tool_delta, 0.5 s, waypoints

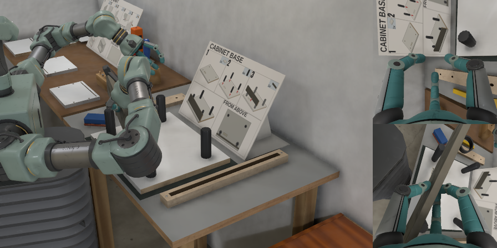R -207 652 1351, -25 74 62, 93 1 36, 8, tips 0 -17 146, 6 8 142, -5 8 143. L -129 654 1701, 75 65 -13, -47 38 -80, 45, tips 0 31 147, 26 -16 146, -27 -15 146. Base. Camera 858, -1 47 88, 100 3 0

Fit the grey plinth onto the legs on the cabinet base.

R495479547512506485498t500524487i483486486m518484485 L499500500500500500499t500500500i500500500m500500500 B500500500
